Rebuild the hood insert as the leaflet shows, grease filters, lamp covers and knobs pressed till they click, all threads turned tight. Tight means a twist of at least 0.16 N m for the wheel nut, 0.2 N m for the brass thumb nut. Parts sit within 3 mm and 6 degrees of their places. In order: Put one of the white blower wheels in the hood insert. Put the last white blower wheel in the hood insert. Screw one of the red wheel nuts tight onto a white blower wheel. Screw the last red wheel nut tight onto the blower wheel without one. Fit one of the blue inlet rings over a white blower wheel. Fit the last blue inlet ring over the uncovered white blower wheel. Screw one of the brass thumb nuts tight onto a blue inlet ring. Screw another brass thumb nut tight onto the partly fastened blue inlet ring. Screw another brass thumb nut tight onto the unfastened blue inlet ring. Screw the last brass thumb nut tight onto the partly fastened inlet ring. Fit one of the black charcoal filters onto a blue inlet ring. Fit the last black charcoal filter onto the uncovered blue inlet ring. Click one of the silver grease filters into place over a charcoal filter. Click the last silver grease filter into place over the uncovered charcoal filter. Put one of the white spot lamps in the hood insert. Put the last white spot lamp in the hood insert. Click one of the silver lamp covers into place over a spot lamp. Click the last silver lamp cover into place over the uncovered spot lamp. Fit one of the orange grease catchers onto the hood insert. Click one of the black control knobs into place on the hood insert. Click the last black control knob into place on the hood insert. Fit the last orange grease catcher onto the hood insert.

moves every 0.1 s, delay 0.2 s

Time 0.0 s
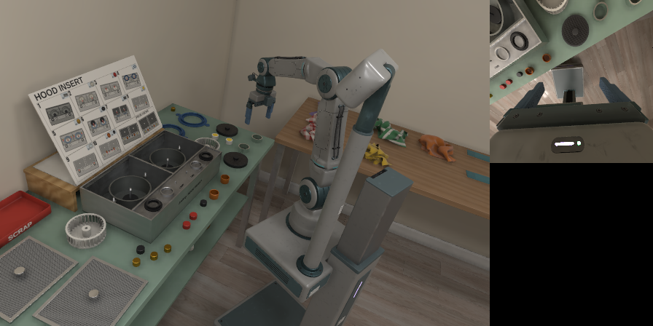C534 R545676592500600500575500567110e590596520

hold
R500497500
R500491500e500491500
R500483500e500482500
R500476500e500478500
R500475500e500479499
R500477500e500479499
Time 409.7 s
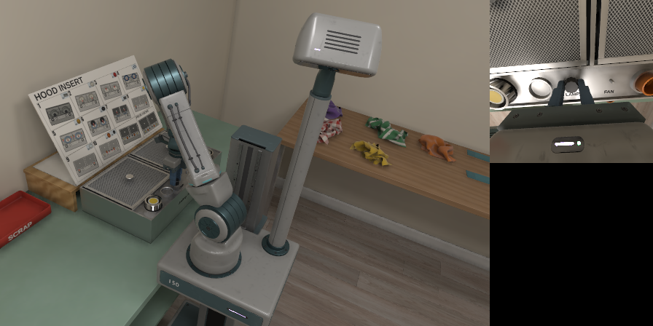C534 R472720528500600501540499592027e467595469

R500500500500500500514
hold
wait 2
R500496500
R501487500499500500500
R504479500499505500500
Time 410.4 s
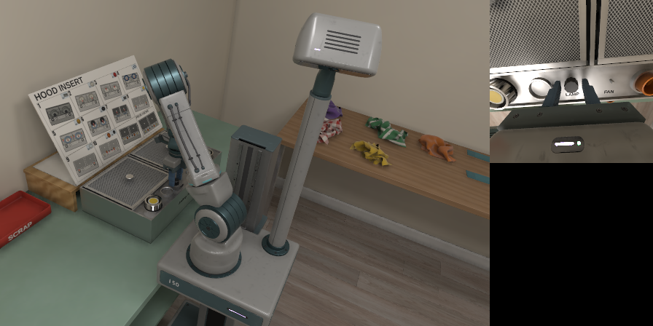C534 R472719528500600501540500592041e467595469

R513477501499516500500
R521481502500527500500
R523488503500536500500
R523495503500542499507
R521498502499544499500
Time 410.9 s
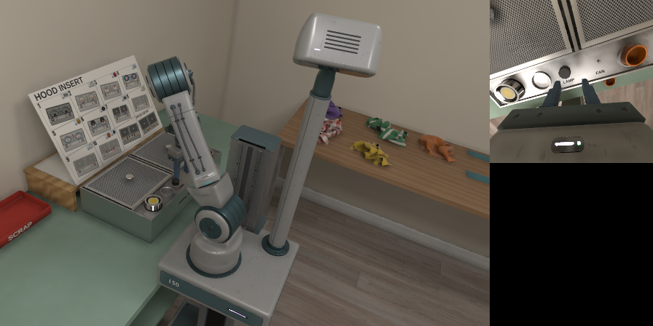C534 R480710528500600500570500571041e470591464

R520500502499543500500e486510503
R520501502500543500500e485511504
R518503502500544500500e485512506
R517504502500544500500
R516507502500544499500
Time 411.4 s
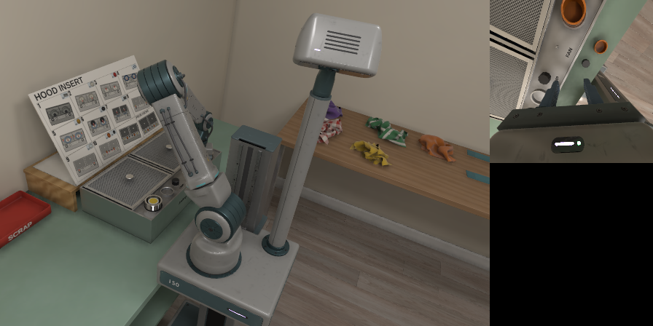C534 R491710529500600500600500497048e463596466

R515510502500543499500
R513512502500543500500
R512514502500544500500e483522515
R510517501500544500500e482525515
R507519500500543500500e484526515
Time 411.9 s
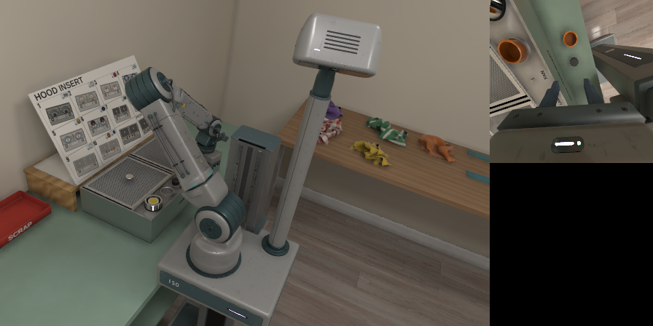C534 R499715531500600500565500424048e455606473

R506522500500543500500
R505526500500542500500
R503527500500535500500
R502524500500521500500
R501517500500509500500
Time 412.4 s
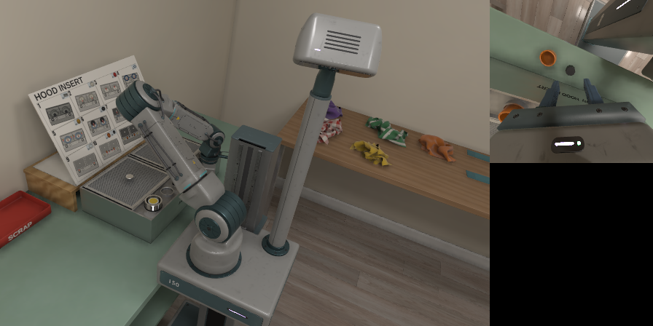C534 R501728531500600500495500400048e447620481

R500508500500503500500
hold
hold
R500507500
R500514501501500501500e499510508
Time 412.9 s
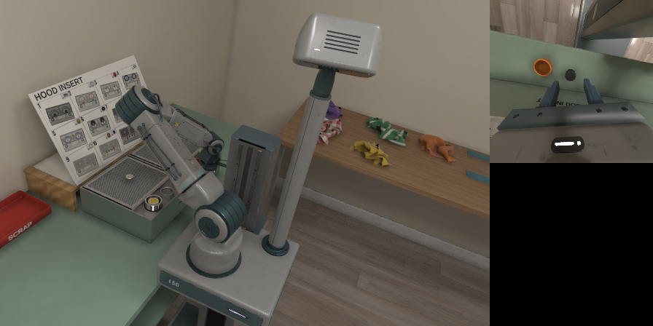C534 R502732531500600500486500401048e447623484

R499520501
R500522501
R500519501
R500514500
R500511500
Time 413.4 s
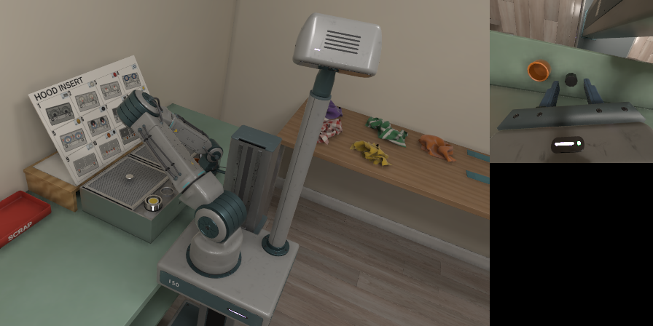C534 R502742531500600500486500401048e446629489

R500510500
R500506500
hold
hold
R500500500500500500460
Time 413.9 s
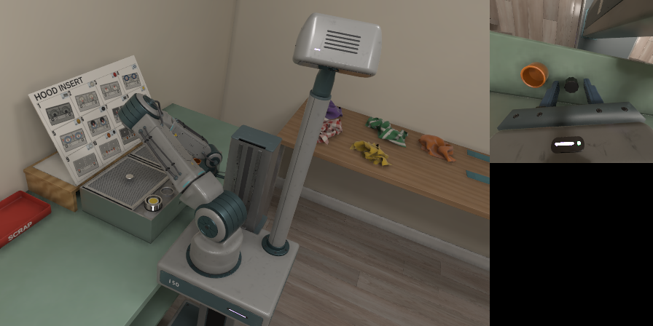C534 R502746531500600500486500401048e446632491

R500500500500500500460
R500500500500500500460
R500500500500500500490
R500500500500500500490
R500500500500500500490
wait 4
R500490500
R500477500499500500500
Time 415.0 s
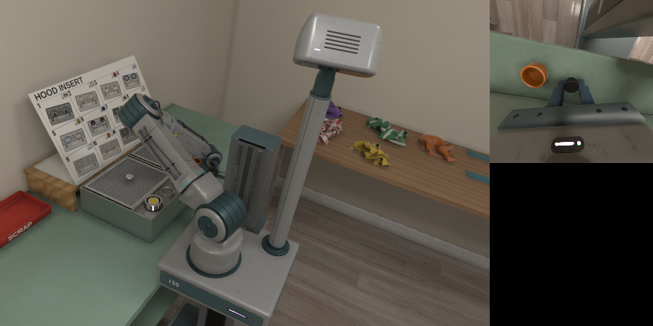C534 R502746531500600500486500401027e446632491

R500461500
R500449500500499499500e502472475
R499442501500496499500e501469469
R497441501500491500500e505469470
R495452503499477500500
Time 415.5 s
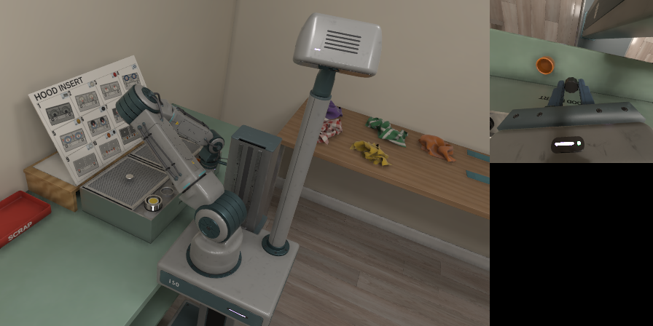C534 R501724532500600500489500401027e447619480

R493467505499462500500
R489481508500455500500
R486489510500454500500
R485495511500454500500
R485499511501454500500e512490500
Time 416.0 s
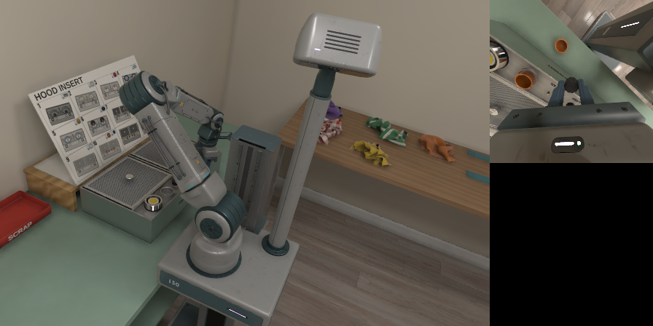C534 R496708535500600499552499414027e454605471

R485500511501455501500e511492502
R484500510500455500500
R484500511500454500500
R484502511500454500500
R482506512501455501500
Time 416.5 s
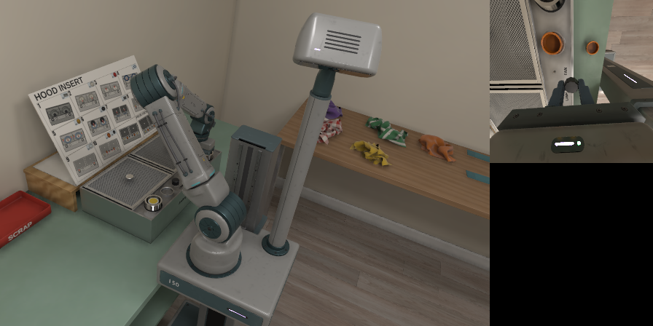C534 R488708541500600499599500484027e461601472

R481511512501458501500
R487515509500472500500
R495516504500486500500
R499511501
hold
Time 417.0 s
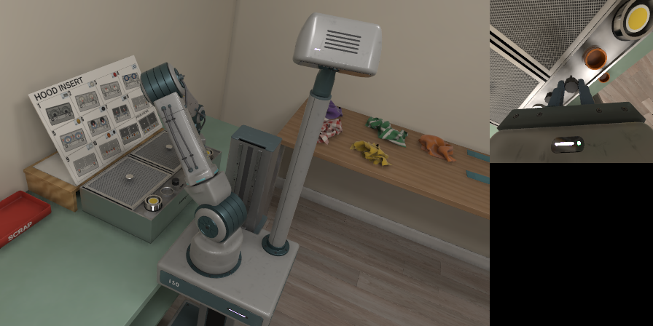C534 R481714546500600500590500543027e464602478

R500500499500500500500
hold
hold
R500502500
R500504500
R500505500
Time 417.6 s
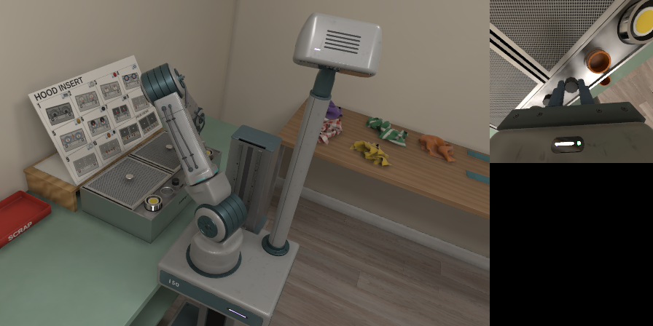C534 R481715546500600500590500544027e464602479

R500505500
R500505500
R500505500
R500505500
R500505499
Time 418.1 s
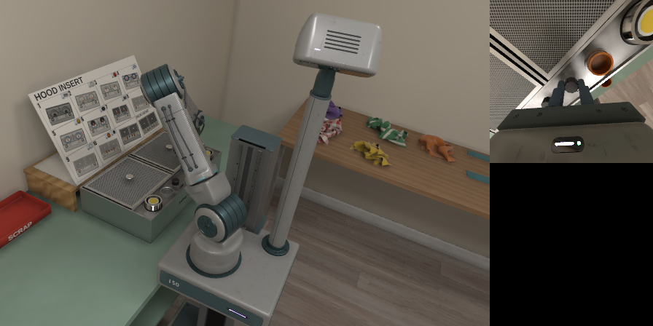C534 R481718546500600500590500544027e463603480

R500505499
R500505500
hold
hold
R500504500
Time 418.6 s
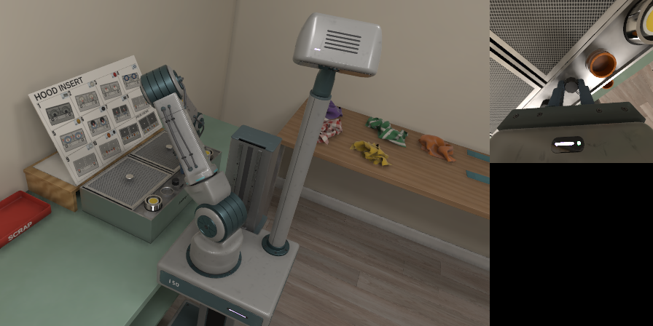C534 R481720546500600500590500544027e463604481

R500506500
R500508500
R500510500
R500510499
R500500500
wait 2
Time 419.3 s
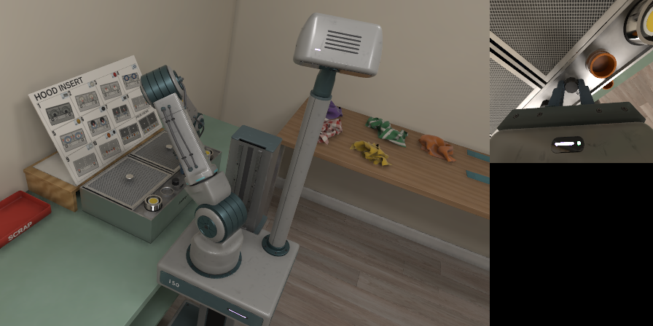C534 R481720546500600500590500544027e463604481

hold
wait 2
R500499499
R500498499
hold
hold
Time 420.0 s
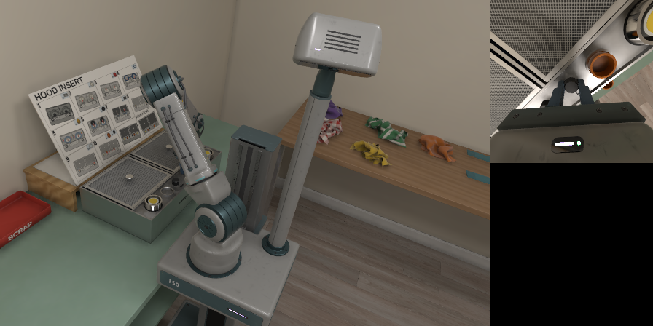C534 R481720546500600500590500544027e463604481

R500500499
hold
hold
hold
R500500499500500500514
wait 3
R500496501
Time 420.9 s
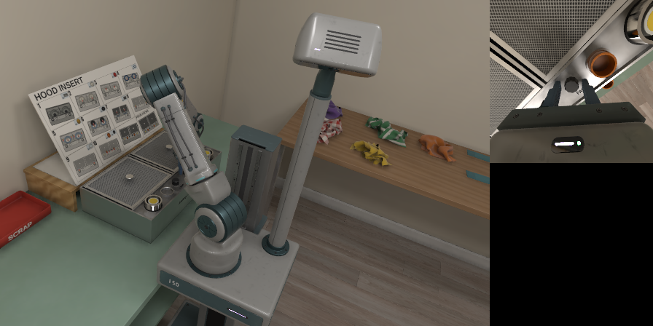C534 R481720545500600500590500544041e463604481

R501486500
R506478500500499500500
R518476500
R534480500500498500519
R550490500500496500500
R554503500500494500500
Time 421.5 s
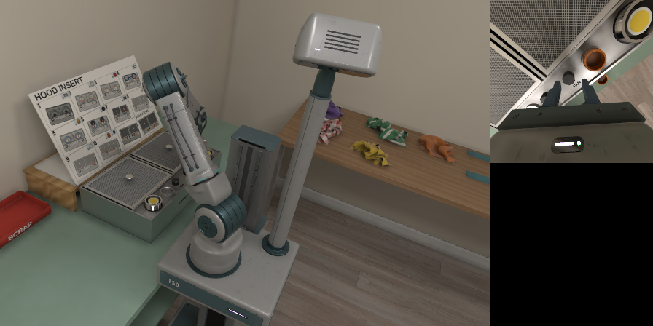C534 R484712546500600500589500545041e466600478

R547518500500494500500
R534532500500495500500
R521542500500495500500
R512543500
R505533500501498500500
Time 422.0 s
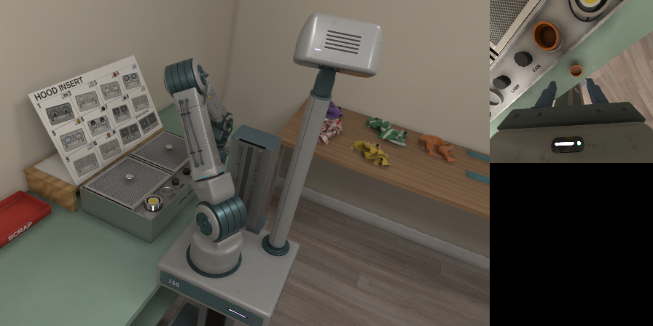C534 R509720545500600500584500554060e479602491

R501520500
R500509500
hold
hold
hold
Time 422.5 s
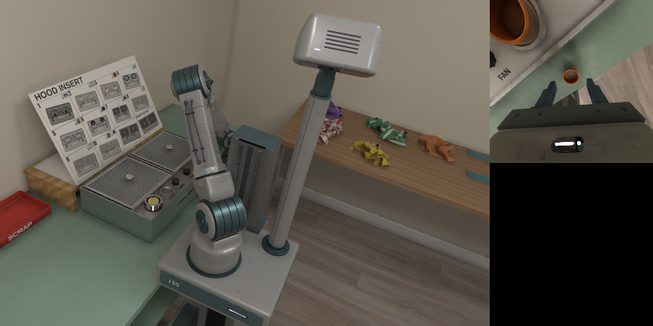C534 R511732545500600500583500556060e480606497

hold
R499509499
R499519498499500499500
R499522499e495515512
R500519500
R500516500
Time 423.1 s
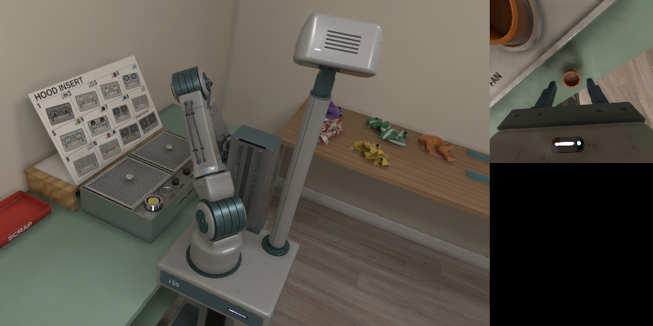C534 R511737545500600499583500556060e480609500

R500513500
R500507500
hold
hold
R500500499500501500460
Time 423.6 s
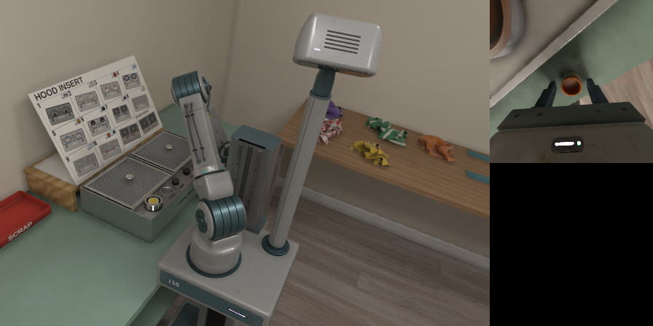C534 R511744545501600499583500556060e480614504

R500500500500500500460
R500500500500500500460
R500500500500500500490
R500500500500500500490
R500500500500500500490
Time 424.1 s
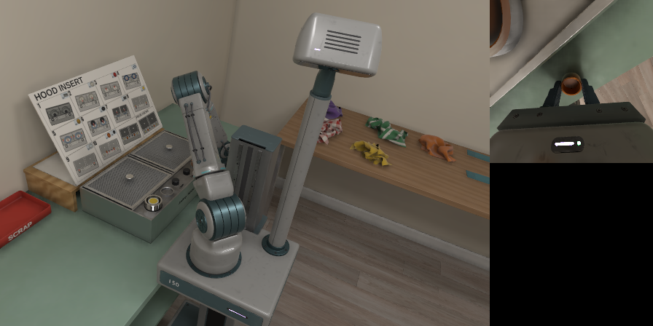C534 R511744545501600499583500556039e480614504

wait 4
R500490500501500501500
R499479500
R498464498
R495452495500499500500
R488444490
R481443484500498499500
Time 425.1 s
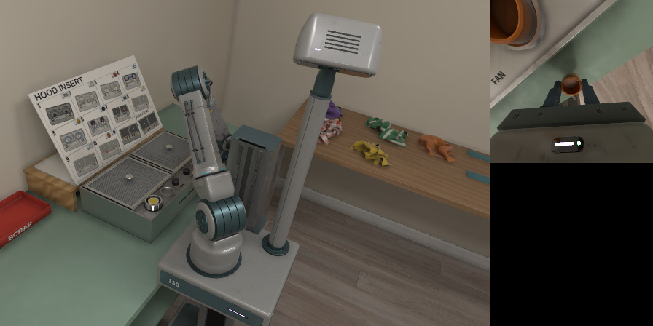C534 R510730544499600501583500556039e480604495

R472451478499498499500
R463463471499498500500e492476449
R455478466499498500500
R450490461
R449498460500498500500
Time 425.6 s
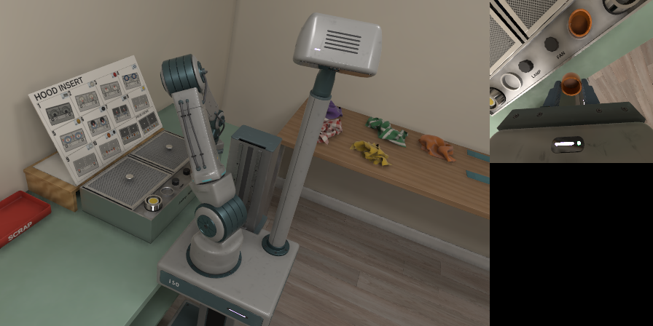C534 R496708533499600501581500559039e477591473

R450503461500498500500
R457508467
R467512475
R482515486
R493515494
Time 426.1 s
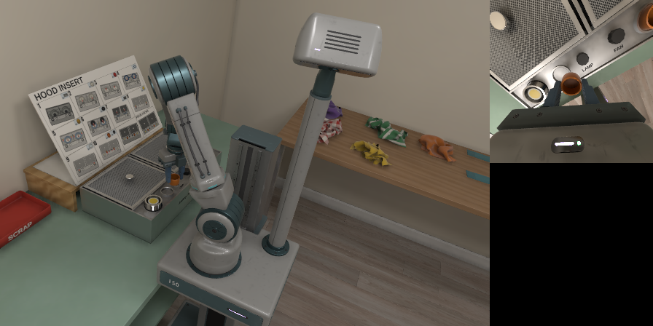C534 R469709513500600501580499561039e473587452

R499510499
hold
R500500500
hold
hold
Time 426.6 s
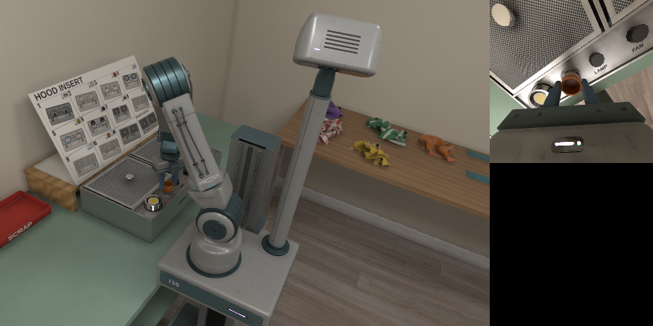C534 R468714511500600501580500561039e470588454

R500502501499499500500
R500504501
R499505501
R499505500
R500505500
R500505500
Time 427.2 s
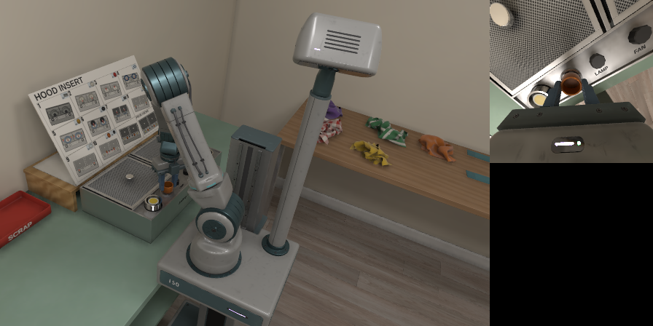C534 R467715512500600500579500561039e469589455

R500505500
R500504500
R500504500
R500505500
hold
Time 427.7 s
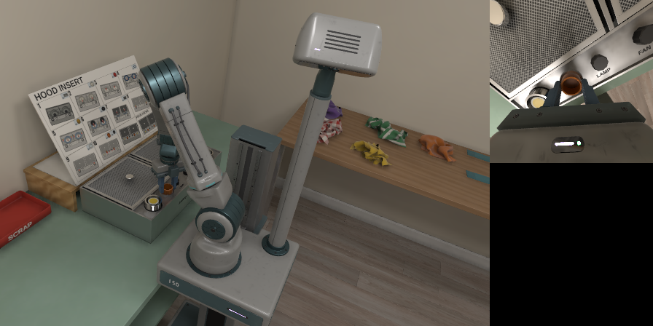C534 R467718512500600500579500561039e467591457

R500500500
hold
hold
hold
hold
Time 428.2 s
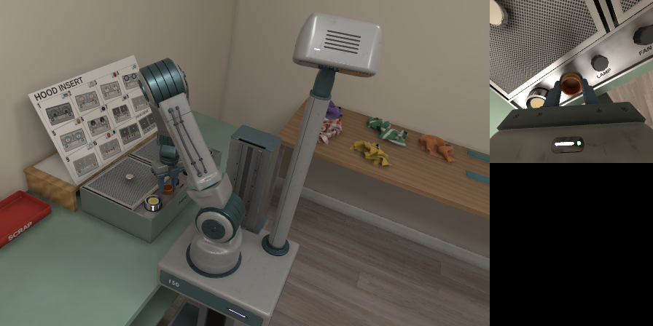C534 R467718512500600500579500561039e467591457

hold
R500500500500500500514
hold
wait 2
R500495500
R500486500
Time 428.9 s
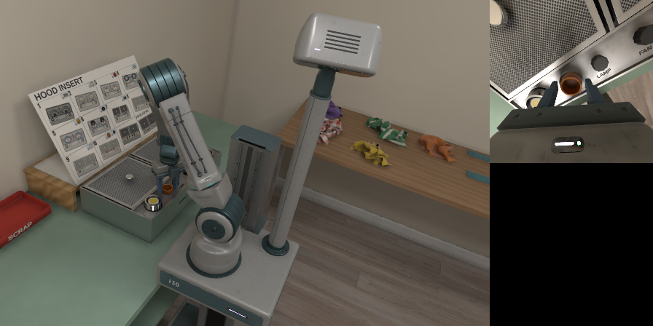C534 R467718512500600500579500561053e467591457

R501474500
R500463500
R500455500500500499527
R500451499
R500456500
